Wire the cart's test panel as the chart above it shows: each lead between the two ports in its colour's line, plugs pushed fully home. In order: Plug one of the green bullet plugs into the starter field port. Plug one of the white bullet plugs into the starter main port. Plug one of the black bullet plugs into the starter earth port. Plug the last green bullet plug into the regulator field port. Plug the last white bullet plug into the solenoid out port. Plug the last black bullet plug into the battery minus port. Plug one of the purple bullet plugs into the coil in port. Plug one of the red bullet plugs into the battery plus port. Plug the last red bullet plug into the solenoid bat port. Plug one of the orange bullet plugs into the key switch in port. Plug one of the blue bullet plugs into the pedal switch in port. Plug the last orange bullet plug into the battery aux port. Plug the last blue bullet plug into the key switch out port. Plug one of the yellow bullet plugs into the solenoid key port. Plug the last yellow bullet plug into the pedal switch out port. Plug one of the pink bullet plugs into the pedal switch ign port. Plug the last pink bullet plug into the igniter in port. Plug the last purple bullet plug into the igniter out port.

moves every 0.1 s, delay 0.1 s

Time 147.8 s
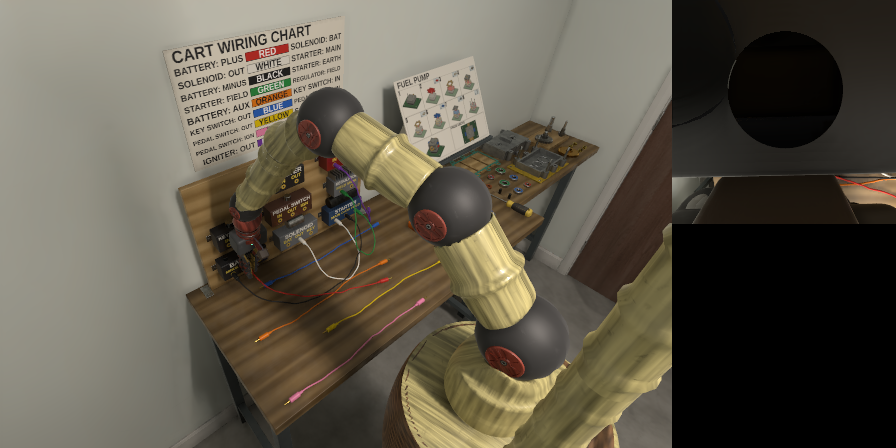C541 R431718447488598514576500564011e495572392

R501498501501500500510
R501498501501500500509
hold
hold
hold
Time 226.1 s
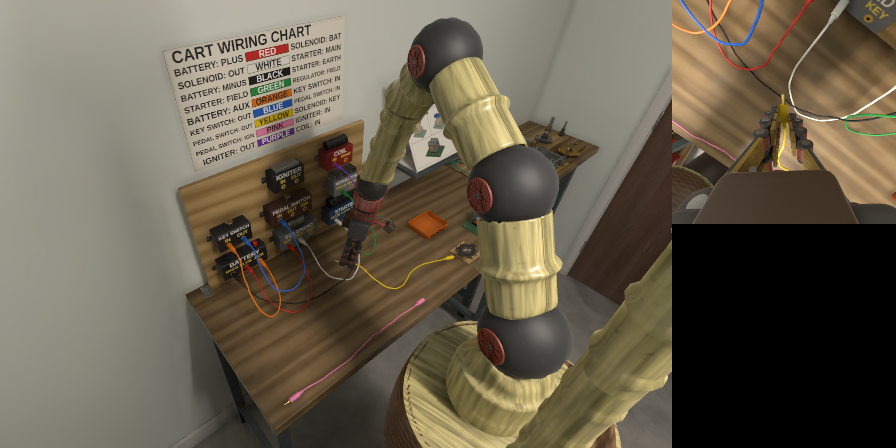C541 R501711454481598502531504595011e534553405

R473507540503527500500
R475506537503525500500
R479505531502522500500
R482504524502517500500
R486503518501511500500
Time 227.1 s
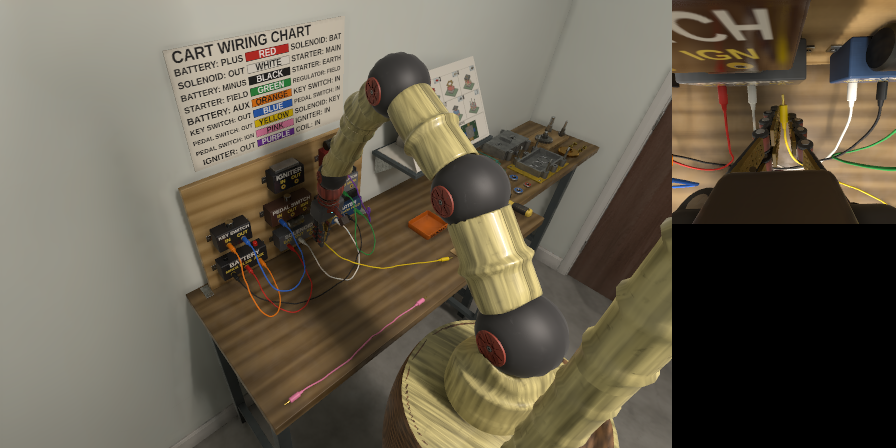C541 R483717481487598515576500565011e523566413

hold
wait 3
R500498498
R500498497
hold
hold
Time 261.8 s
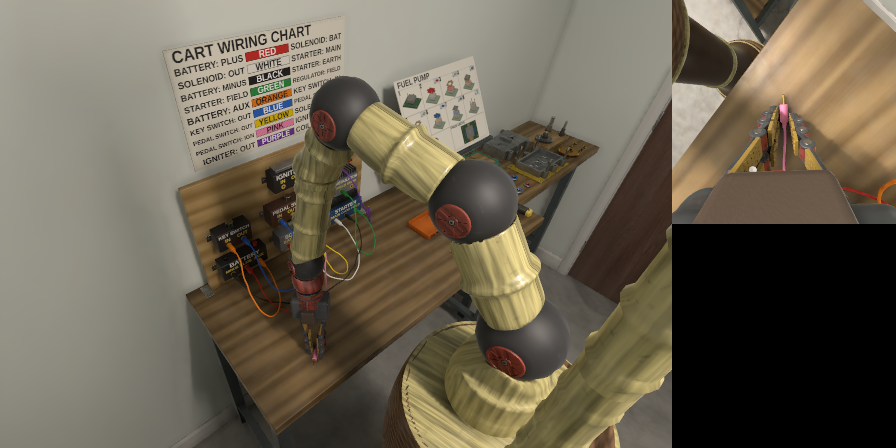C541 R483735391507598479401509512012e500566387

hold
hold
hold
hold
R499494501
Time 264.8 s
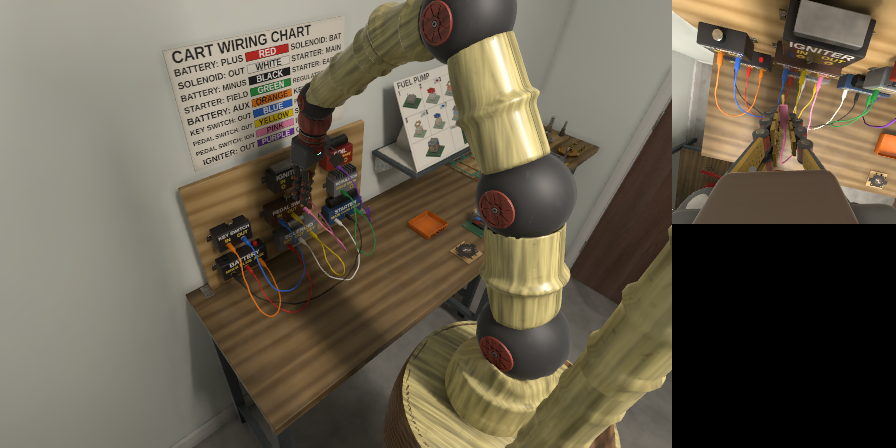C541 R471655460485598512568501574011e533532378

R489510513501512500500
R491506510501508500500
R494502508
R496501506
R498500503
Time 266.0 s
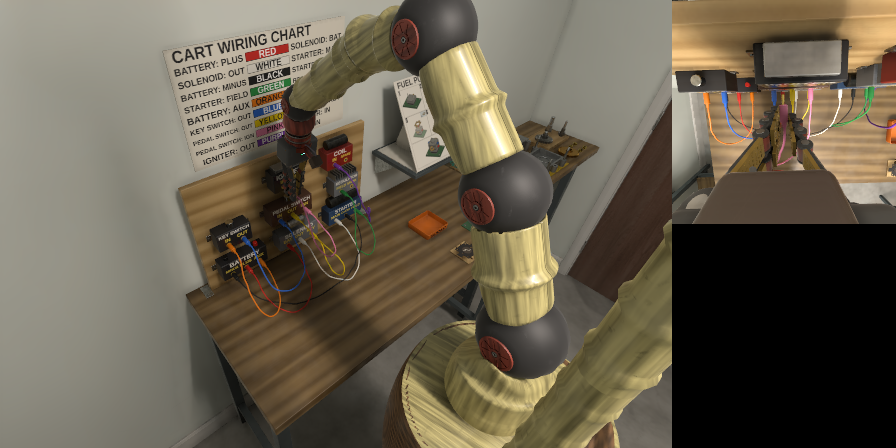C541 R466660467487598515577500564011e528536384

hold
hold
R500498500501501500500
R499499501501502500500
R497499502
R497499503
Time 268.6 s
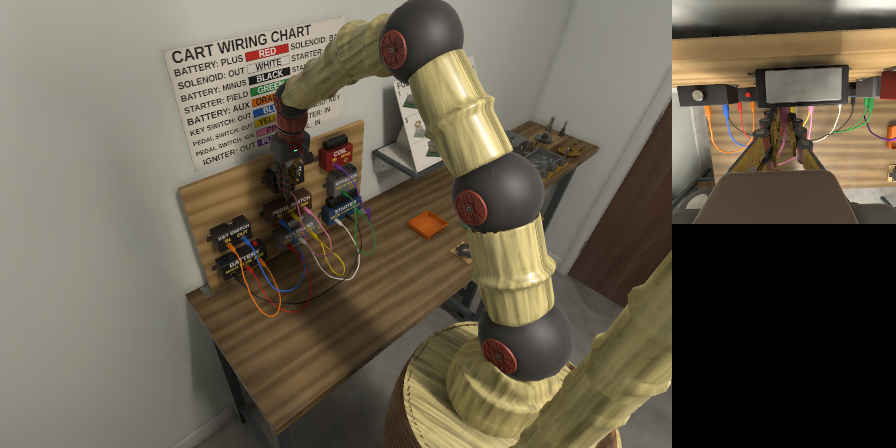C541 R461660472488598516577500563011e524540388

hold
hold
R501498500500500501510
R501498500500500501509
hold
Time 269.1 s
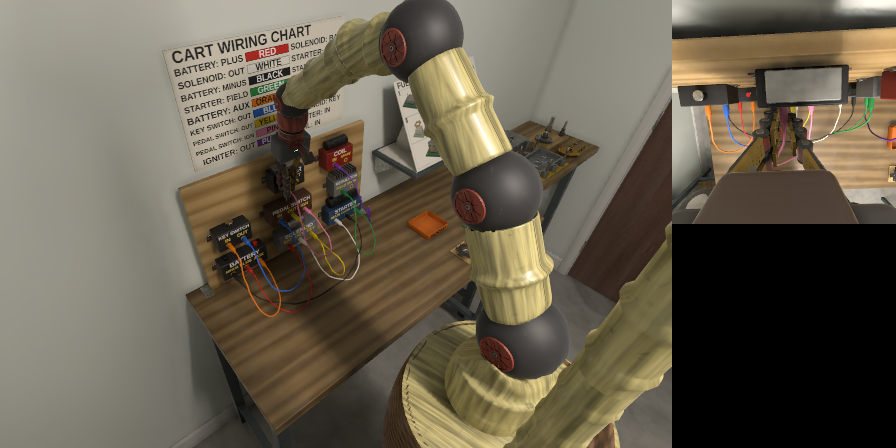C541 R461660472487598515577501563011e525540387

hold
hold
R501499498
hold
hold
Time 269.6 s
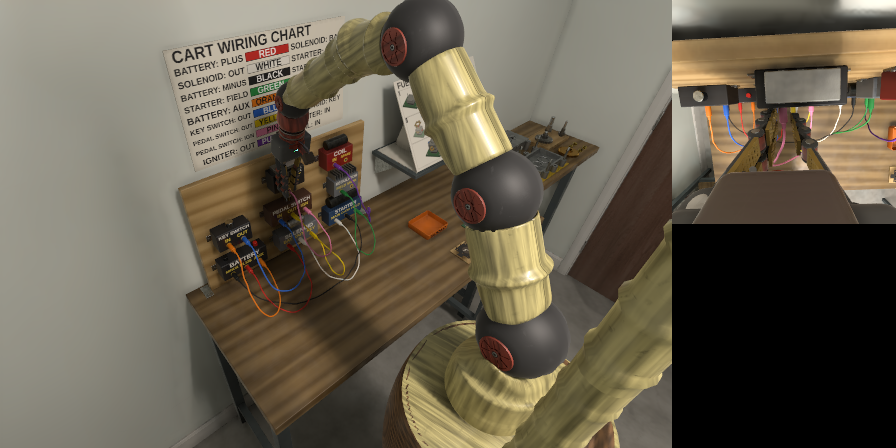C541 R461660472487598515577501563020e525540387

hold
R501498499
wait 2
R502493498
R504488496
R512483491500501500500
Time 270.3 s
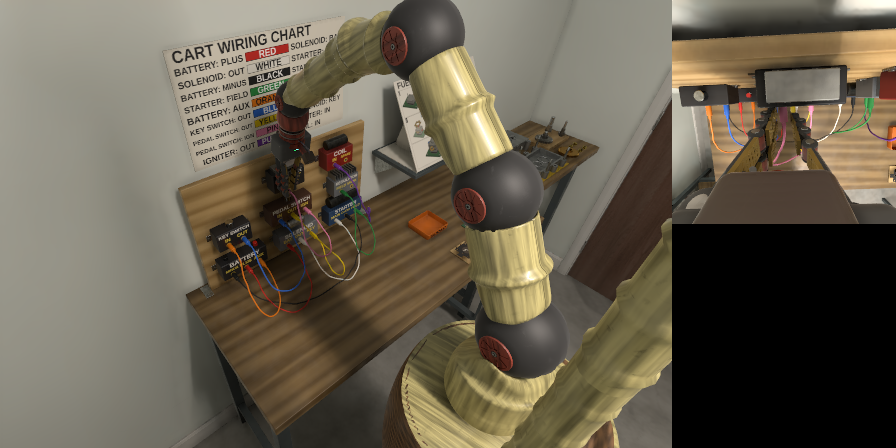C541 R462658472487598516577500563020e526538386

R522483486500503501500
R534490481501504502500
R543500477502505502500
R546505475503506503500
R547506476503506503500
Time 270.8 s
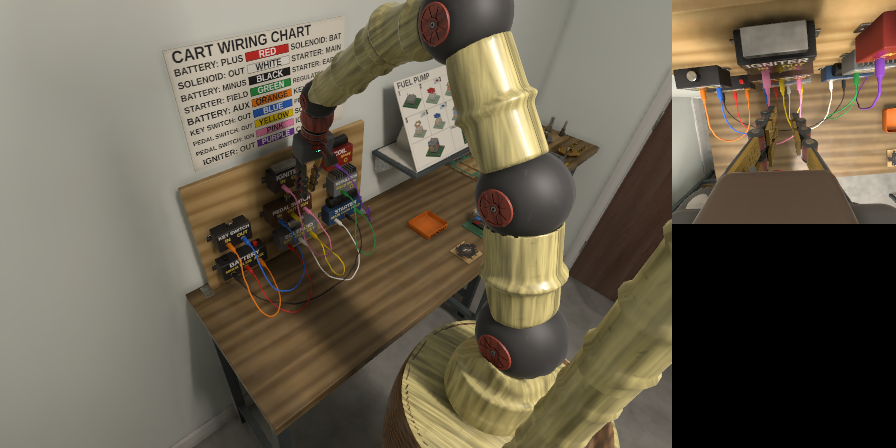C541 R483656461483596521583502556020e539529375

R547509480503506502500
R548512485503507502500
R548517494503507502500
R547521502503507502500
R544525511503506502500
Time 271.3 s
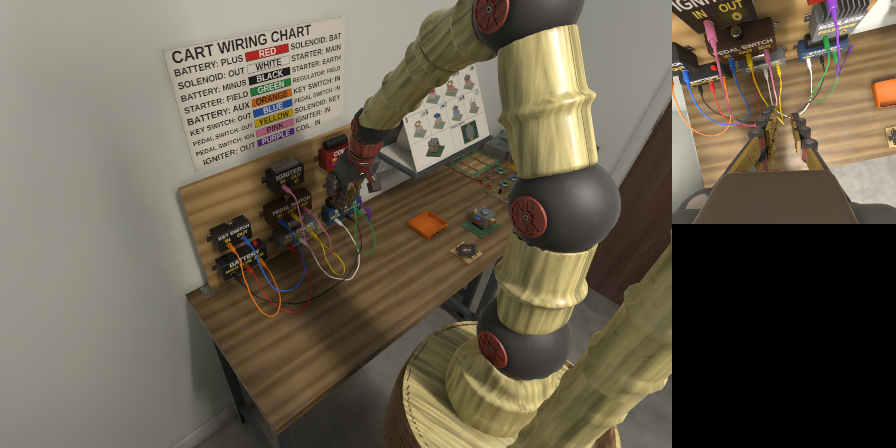C541 R508665457482594529589504545020e549525369

R541527517503506502500
R540528520504506502500
R540527520504506502500e508515528
R540527520504507501500e510517527
R540528520504507501500
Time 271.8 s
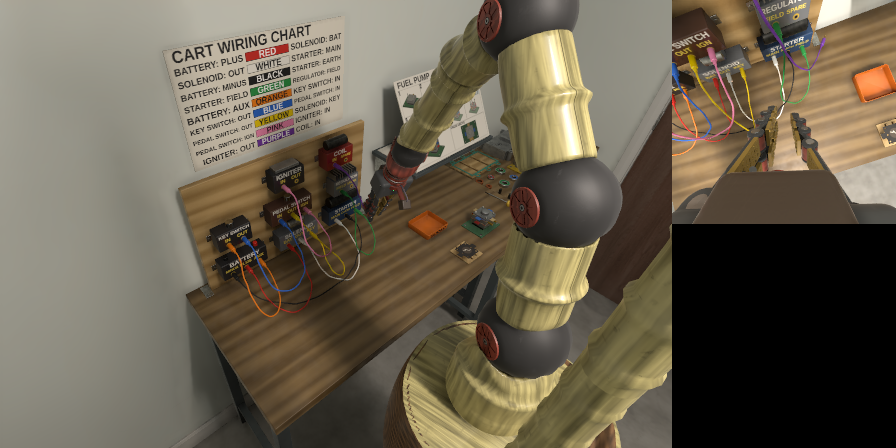C541 R527679468481591536593505536020e555533381

R538530520504506502500
R536527522505506502500
R534530523505506501500
R530531526505506501500
R526533528504507501500
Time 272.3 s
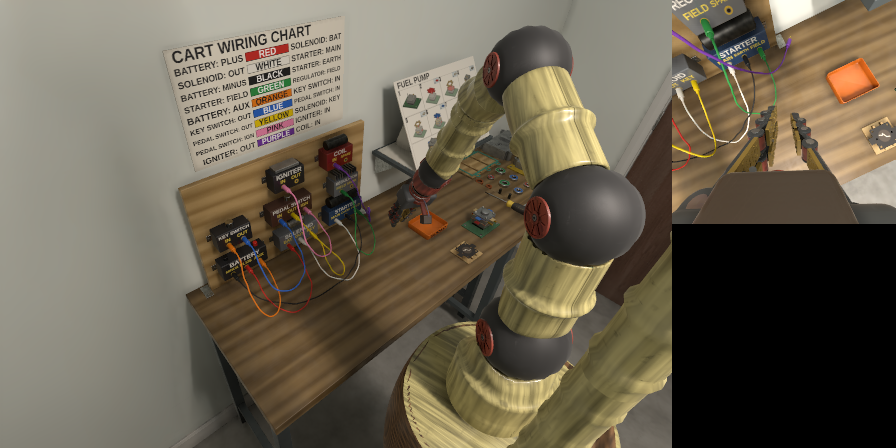C541 R548699483483588545597506525020e563553386

R523533530504507502500
R515530534505506502500
R506526536505506502500
R494519537504505502500
R484513537504505503500
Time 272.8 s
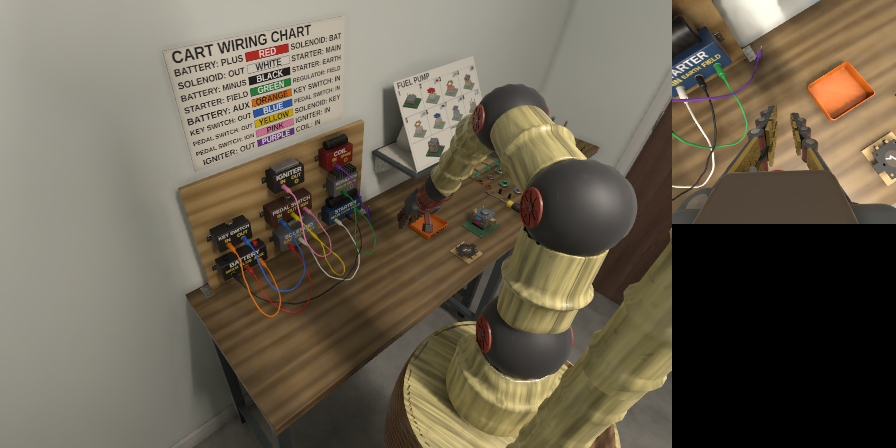C541 R553713500485585551598509515020e565574397

R477508537504504503500
R474506536503503503500
R474505535502503503500
R476505533502503503500
R478504528501502504500
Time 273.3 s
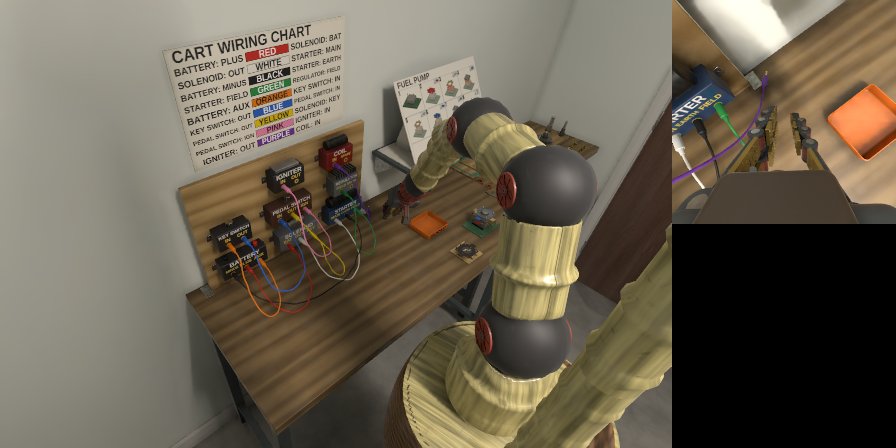C541 R541719519484582555599513508020e559584410

R481502524499502504500
R483501521498501504500
R483502520497501504500
R484504520496501505500
R486503519496501505500
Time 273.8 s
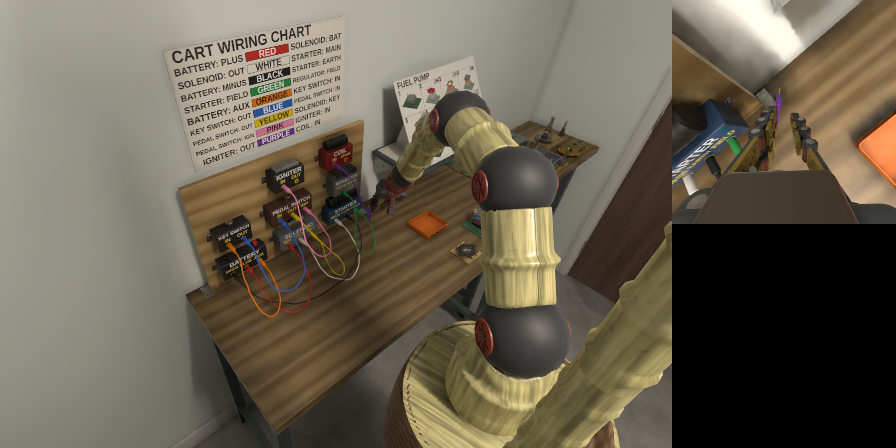C541 R531722533479584550598522504020e555586426

R489502514497501503500
R493500509499501502500
hold
R499498498
R500497498
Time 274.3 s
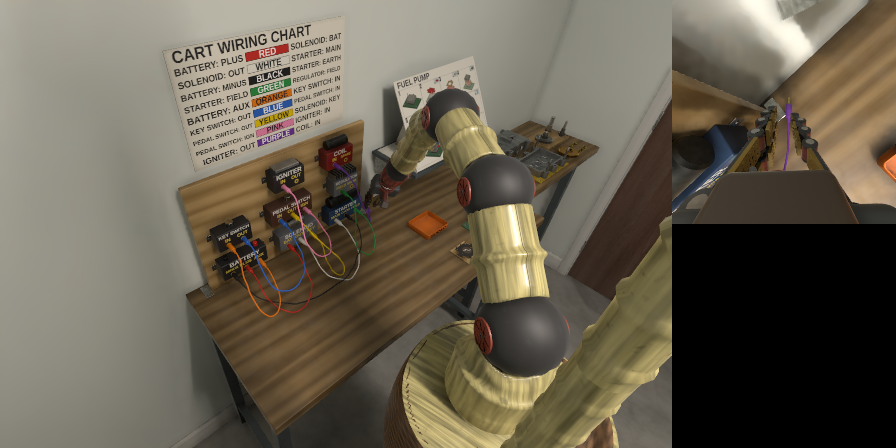C541 R529723537478585548597524503020e554587431

hold
hold
R500500500498500500500
R500502501497499499500
R499507502494499497500
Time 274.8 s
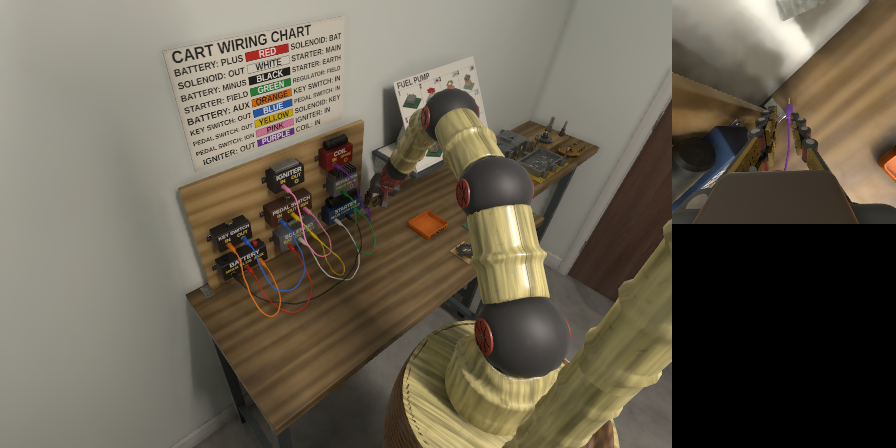C541 R529724538478586546597523502020e554588433

R498510502491499496500
R499513504490500495500
R500514505489500494500
R500513503490500494500
R500510501492500494500
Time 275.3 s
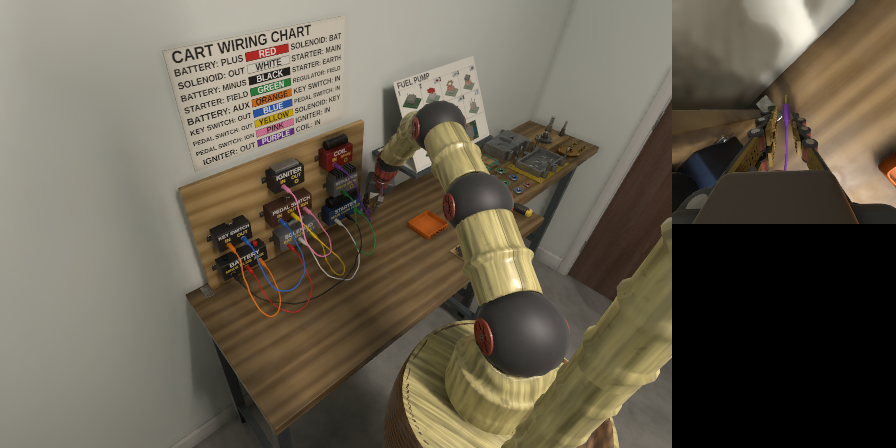C541 R528733540488596527599513500020e550600439

R500507499495500496500
R500505498498500498500
R500502498
hold
hold
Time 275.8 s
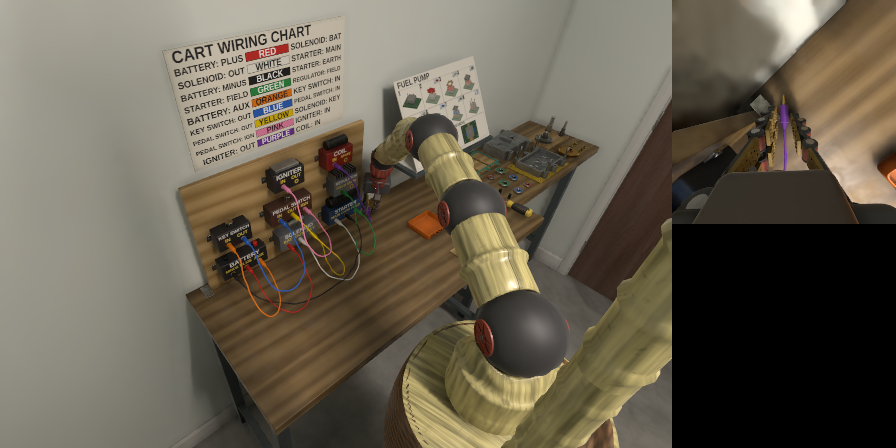C541 R528735540490597524599510499020e549605440

R500501498500500500479
hold
hold
hold
hold
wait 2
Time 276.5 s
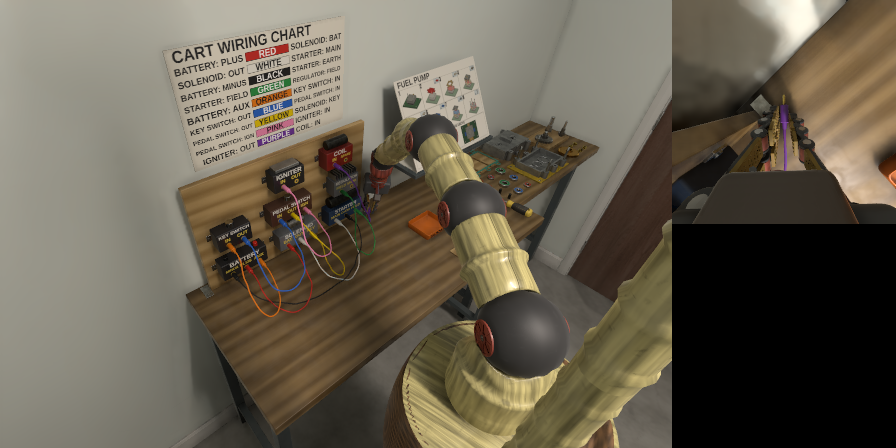C541 R527735540490597523599510499012e549605440

hold
hold
R501500498500499499500
hold
hold
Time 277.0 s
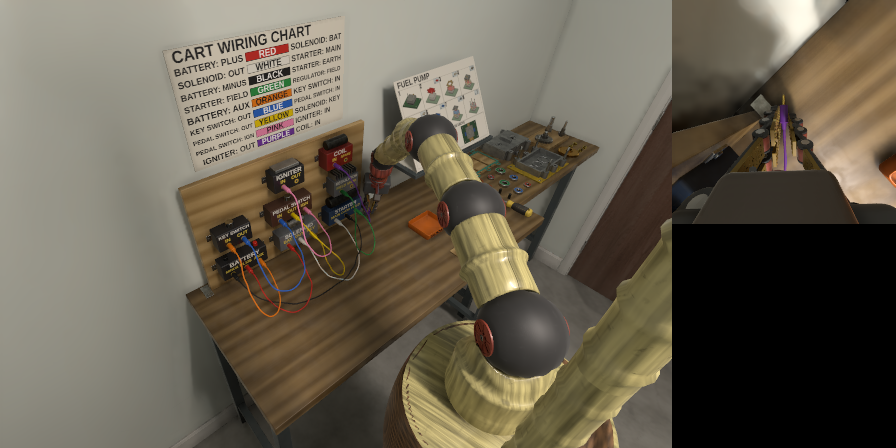C541 R528735540491597523600510500011e549605440

R501495498502500501500
R501490497503500502500
R501483496508500505500
R501479493512501508500
R503480490512501507500
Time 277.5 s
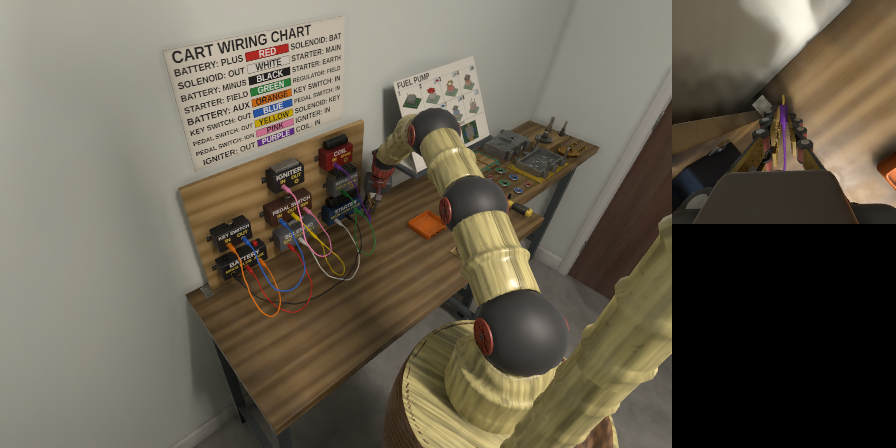C541 R528731540486594531599515500011e551595437

R503483490509500505500
R502487491508500503500
R502488492508500503500
R507489487508500501500
R513489479506499498500
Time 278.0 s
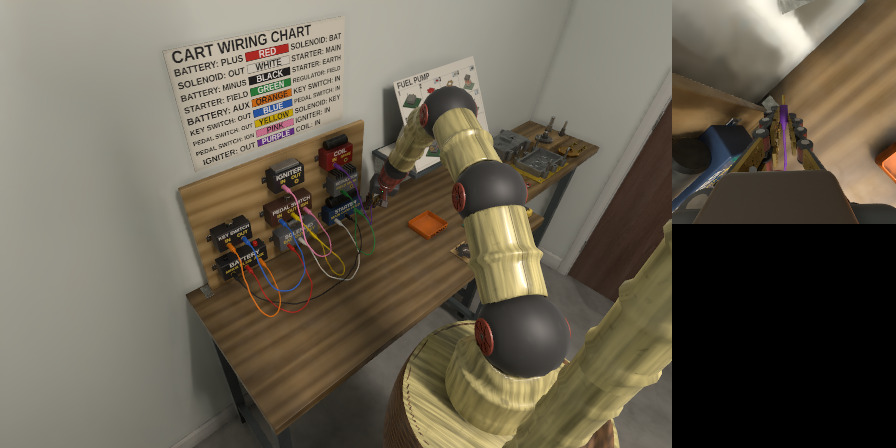C541 R529724536479586547597523503011e554586430

R517490473505498496500
R518491469505498495500
R521491462503497495500
R522488456501496494500
R523484453499495494500
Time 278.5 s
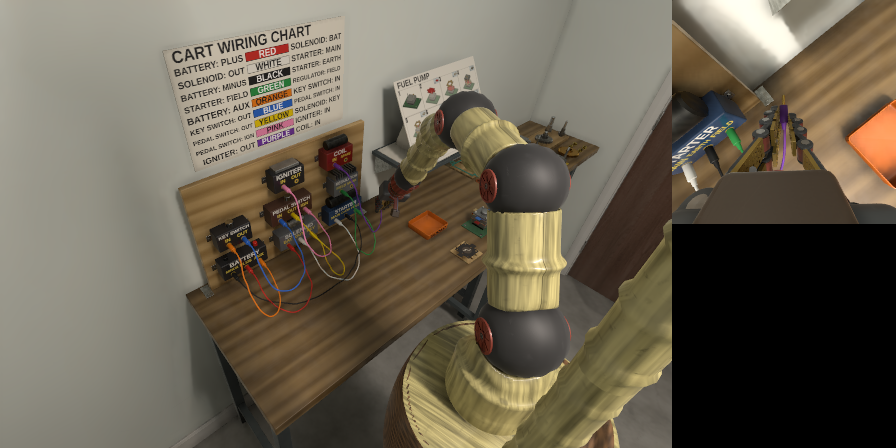C541 R539717522483582554599515509011e559581411

R522482451497494494500
R518478452495494494500
R512474453495493495500
R502467456496493496500
R494463458496493497500
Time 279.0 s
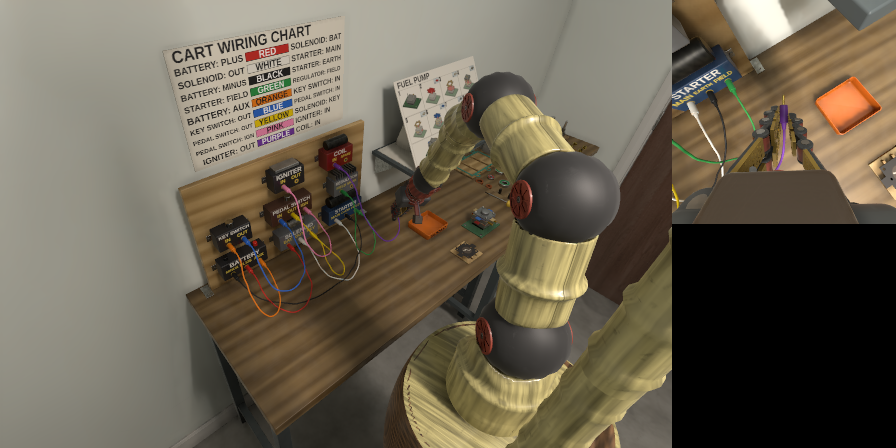C541 R548705498485585550598505520011e562562395

R486460462496493498500
R481460466496493499500
R478460469497493499500
R477460470497493499500
R473461471497492499500
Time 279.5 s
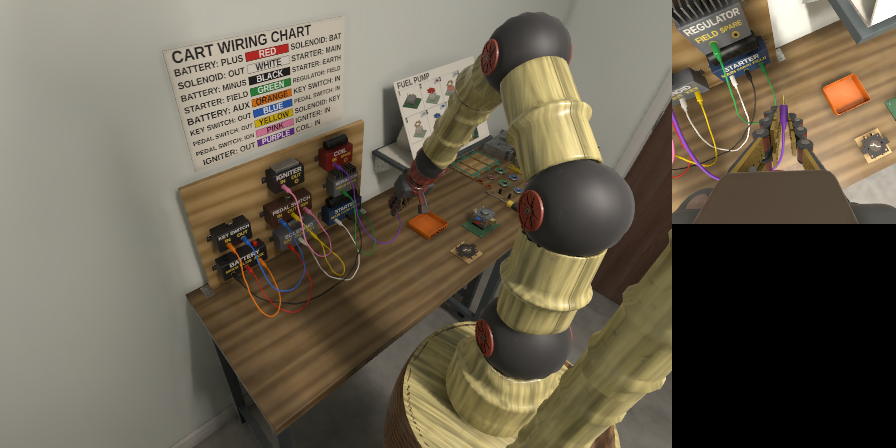C541 R540683481483588545595503531011e559538383

R470462472497492499500
R466464475497493499500
R463466477497493499500
R460468479498493499500
R458468480498493499500
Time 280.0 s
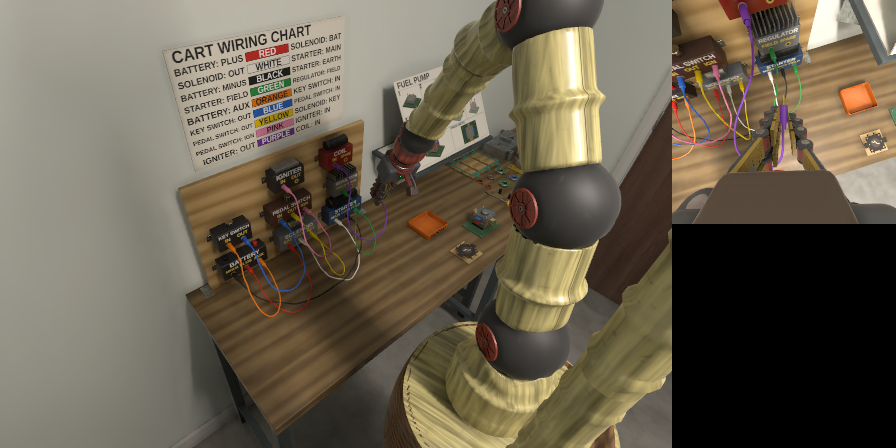C541 R522663469480590539590501544011e555524369

R457469481498493499500
R457470482498493500500e490490488
R454480488498492500500
R450491495498492499500
R450508504497492499500
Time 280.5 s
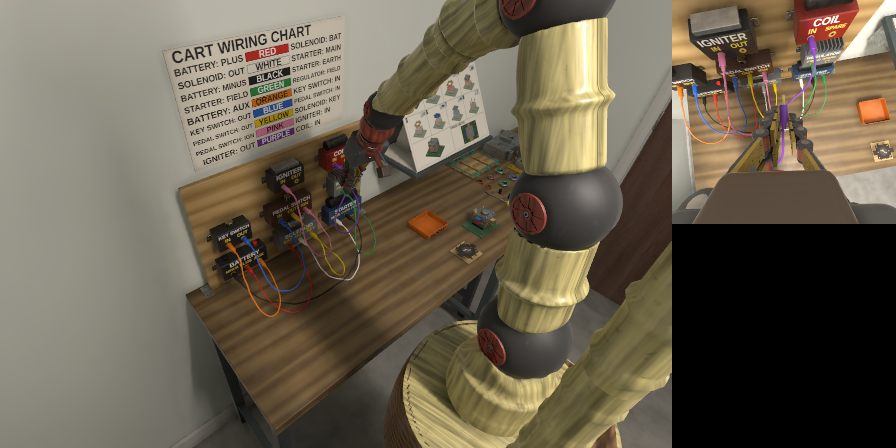C541 R498649462477591534583501555011e549521364

R454517513498493499500
R465522517499494499500
R476521518500495500500
R486514515500496501500
R492508510
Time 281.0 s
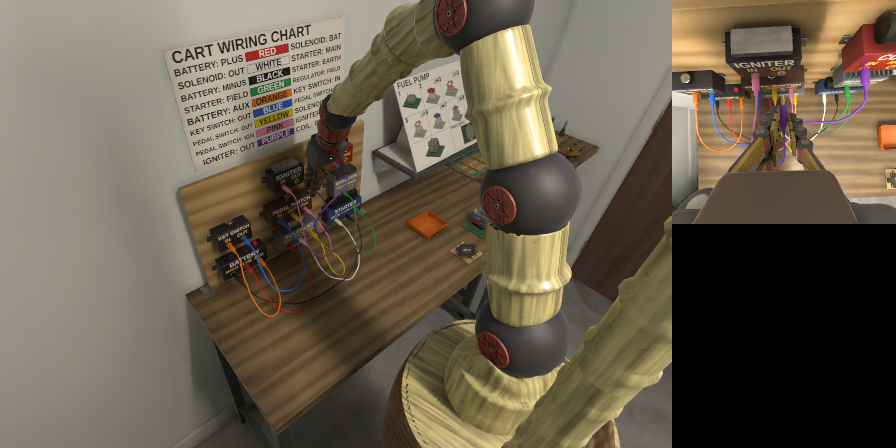C541 R478658470476593529577500564011e538529379

R495504507
R495503506
hold
hold
R500498499
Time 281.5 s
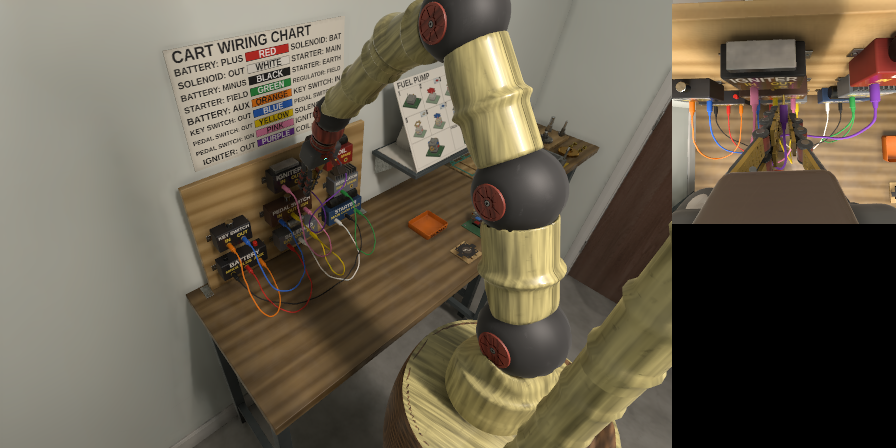C541 R475661474475592529576501565011e536532382

hold
hold
R501499498
hold
hold
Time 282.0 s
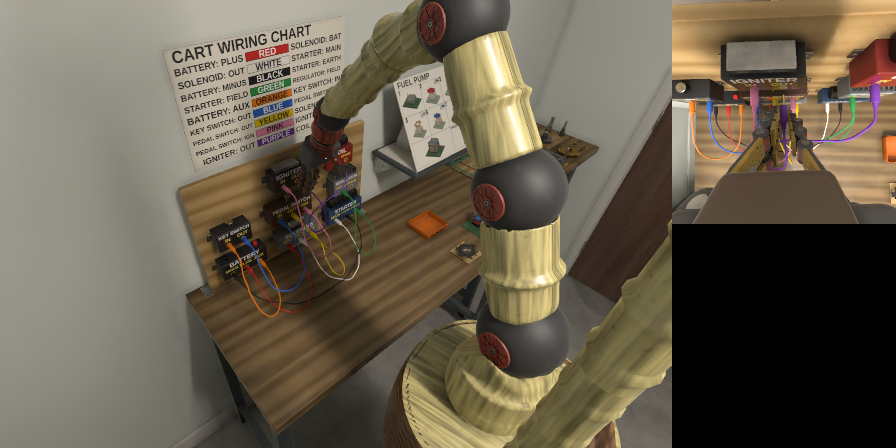C541 R475661474475592529576501565011e536532382

hold
hold
hold
hold
hold
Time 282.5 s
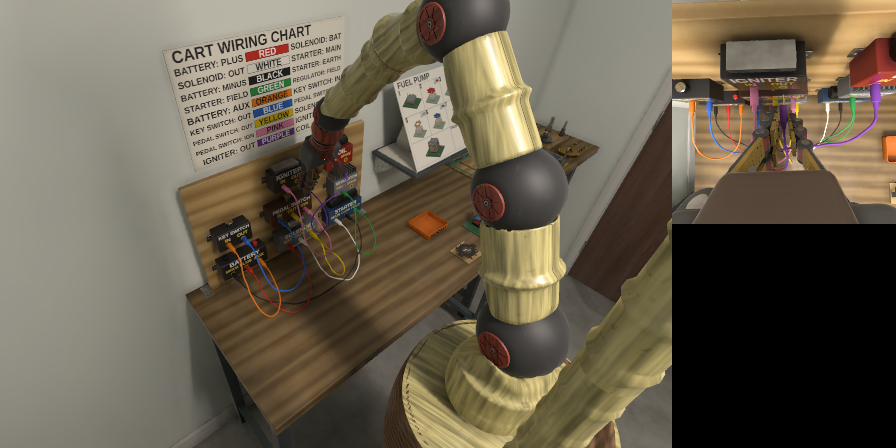C541 R475661474475592529576501565011e536532382

hold
hold
hold
R499499500
R498499501501499499500
R497499503
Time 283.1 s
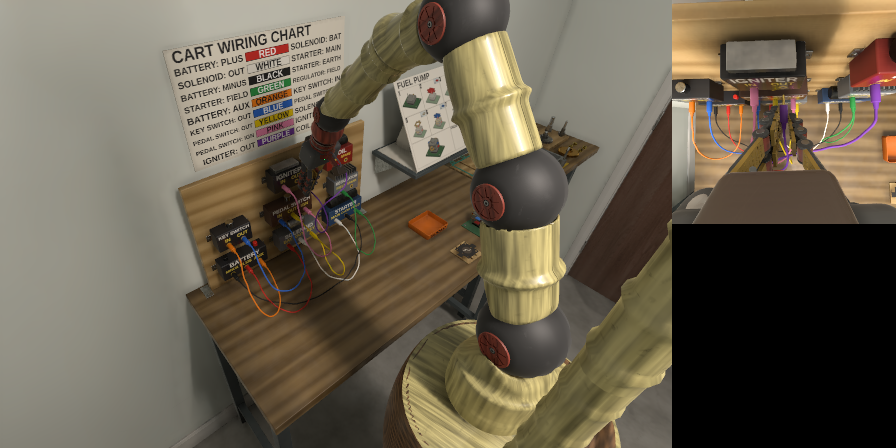C541 R475661474475592529576500565011e535532382

R496498504500500500500
R496498504
R497498504
R497498503
R497498503
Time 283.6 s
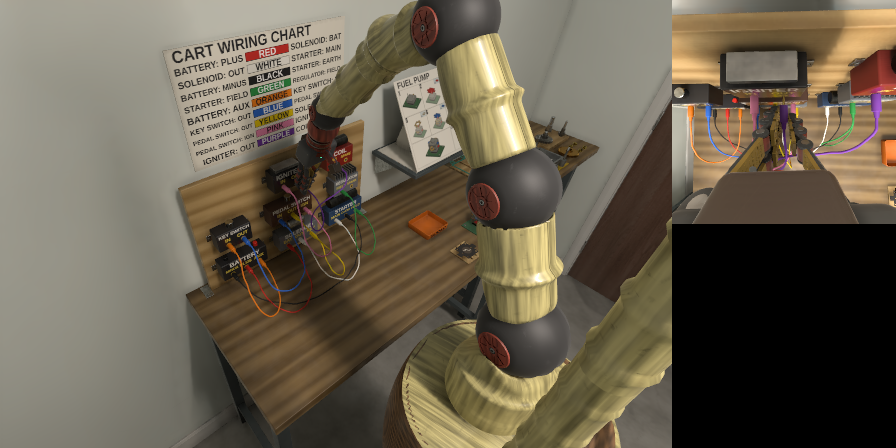C541 R472661477475593529576500565011e534534384

R498498502
hold
R499498501
hold
hold
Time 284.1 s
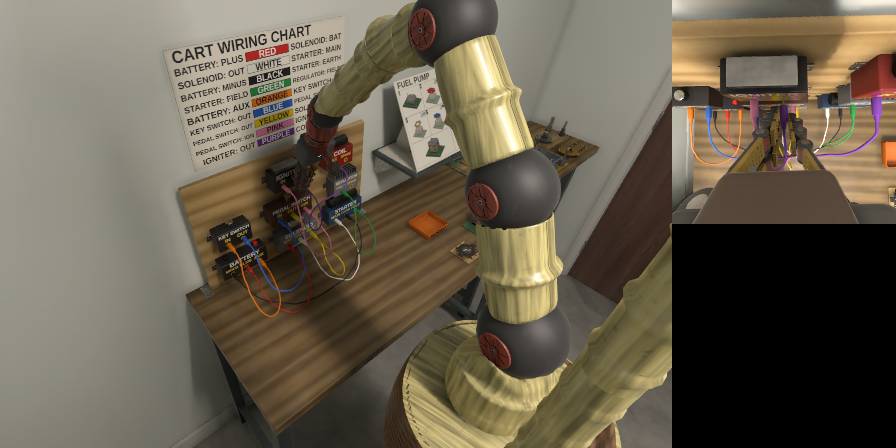C541 R472661477475593529576500565011e533534385

R498498503501500501500
R495498506
R494498507502499501500
R493498509
R492497509502500502500
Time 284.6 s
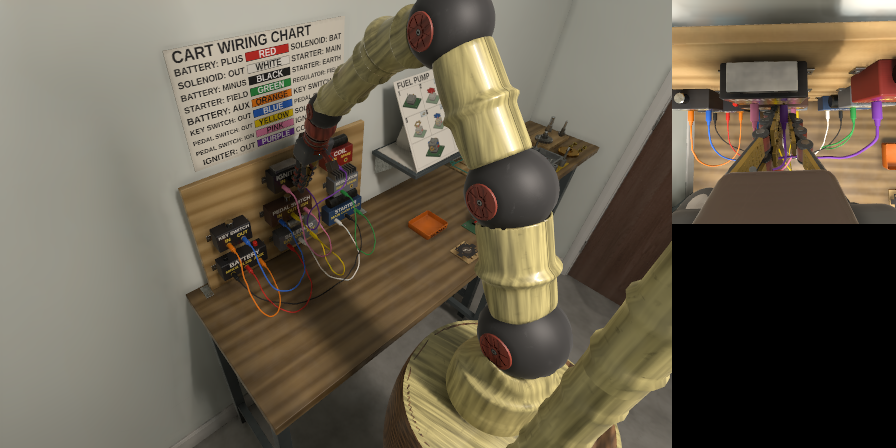C541 R471661479475592529575500566011e532535387

R492497510
R492497510503500502500
hold
R496497505502500501500
R500498501501500500500
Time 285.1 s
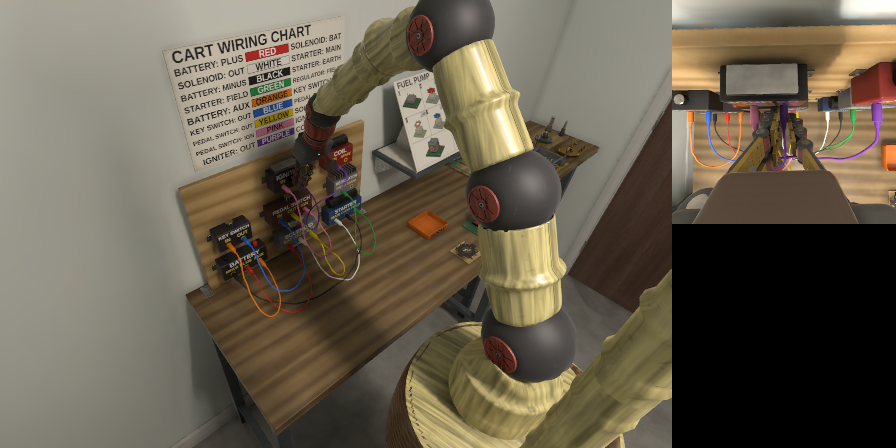C541 R471661479475592529575500566011e532536387

R500498500
R500498500500500501500
hold
hold
R500499500501500500510
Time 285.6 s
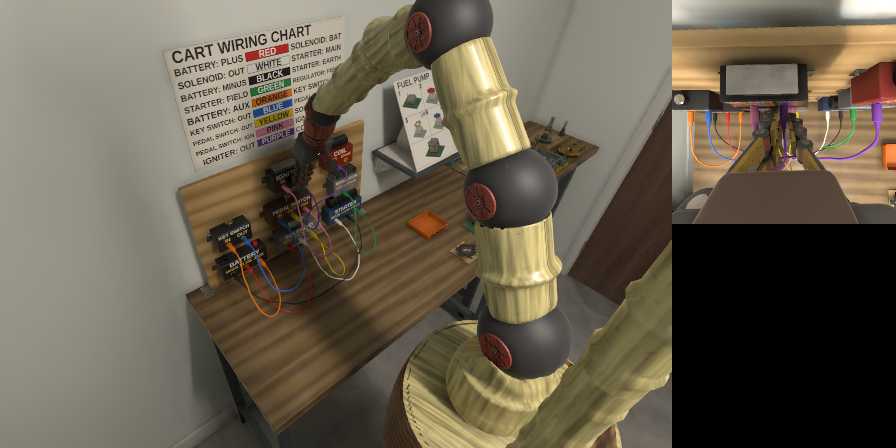C541 R471661479475593528575500566011e533535386

R500499500501500500509
hold
hold
R501498499
hold
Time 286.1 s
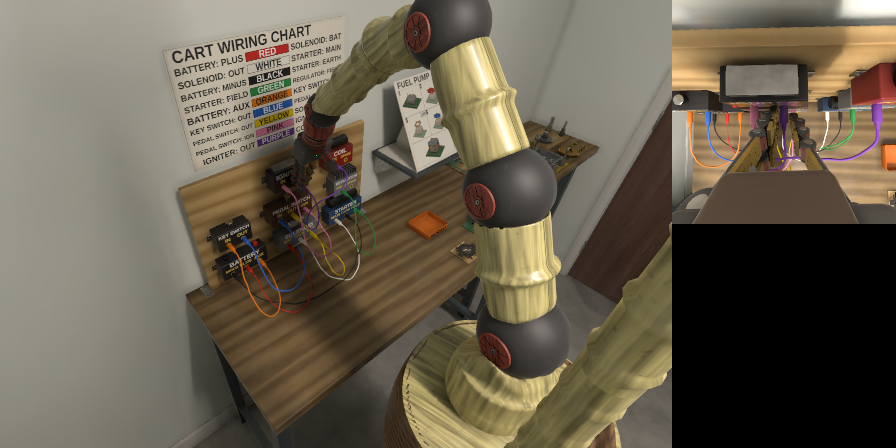C541 R471661479475593529575500566020e533535386

hold
hold
R501496498499500499500
R502492496497500497500
R503487494493501494500
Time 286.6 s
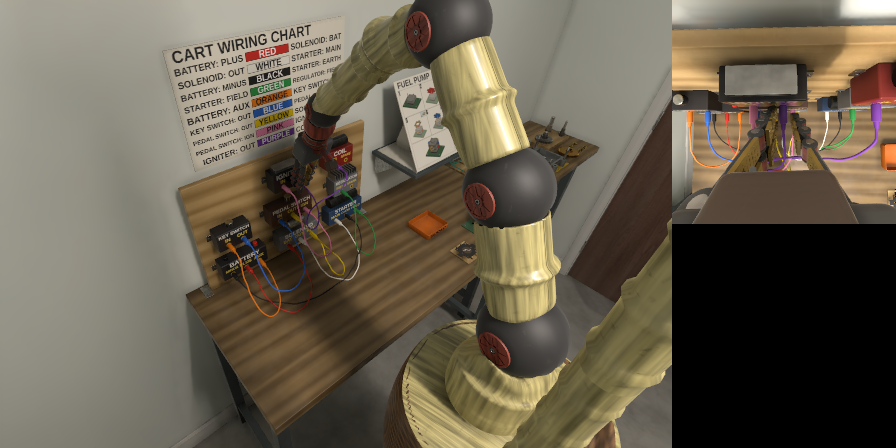C541 R471661479476593528575500566020e533535386

R507483491491502493500
R514477484492502493500
R523474476493501495519
R533480472496501497500
R542490473
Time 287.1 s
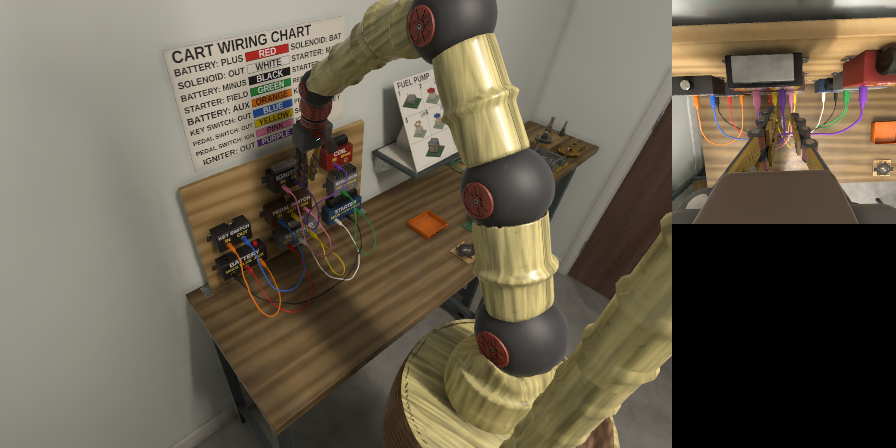C541 R478650472487598516577500564020e537530380

R546497476
R547501481
R546503482
R545503482
R540501483
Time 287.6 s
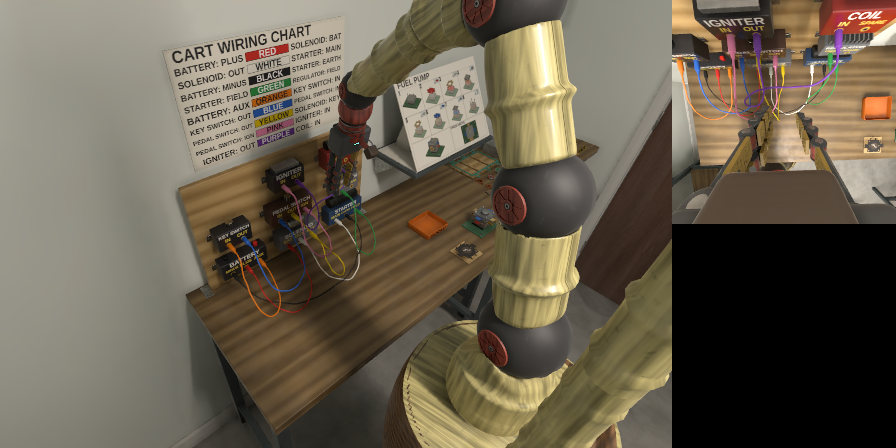C541 R505651460487598515577500564039e549523369

R534500485
R523500489
R514500493
hold
hold
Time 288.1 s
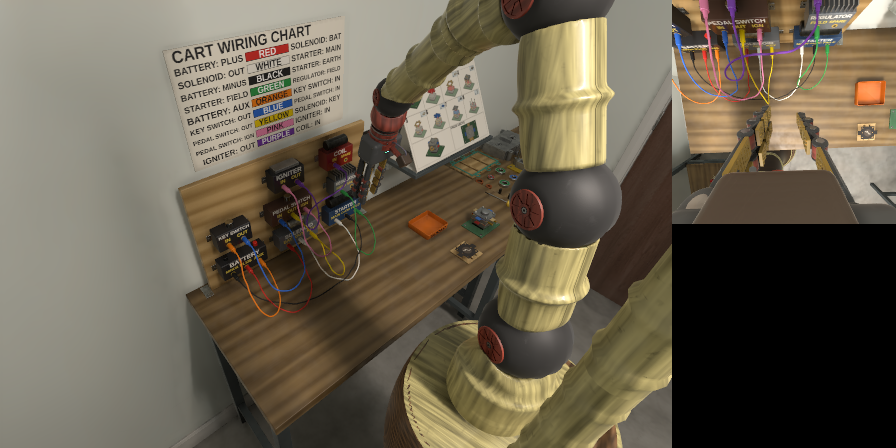C541 R516651455487598515577500564039e554521365

R500498499
hold
hold
hold
R501498498
